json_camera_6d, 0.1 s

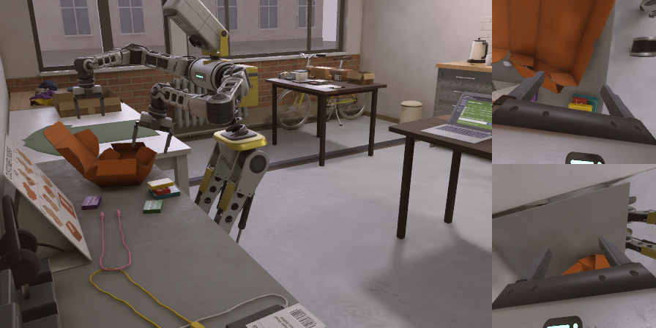R -670 -213 1857, 3 95 31, 89 -17 43, 90. L -356 -63 1591, -27 93 25, 94 20 27, 108. Base. Camera 563, -2 -95 -31
{"right": {"position": [-0.670, -0.213, 1.857], "rotation": [-0.459, -0.265, 0.848, 0.888, -0.168, 0.428], "gripper": 0.090}, "left": {"position": [-0.356, -0.063, 1.591], "rotation": [-0.196, -0.312, 0.930, 0.942, 0.205, 0.267], "gripper": 0.108}, "base": [0.000, 0.000, 0.000]}

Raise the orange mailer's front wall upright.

{"right": {"position": [-0.670, -0.213, 1.857], "rotation": [-0.459, -0.265, 0.848, 0.888, -0.168, 0.428], "gripper": 0.090}, "left": {"position": [-0.368, -0.029, 1.617], "rotation": [-0.096, -0.307, 0.947, 0.948, 0.261, 0.181], "gripper": 0.108}, "base": [0.000, 0.000, 0.000]}
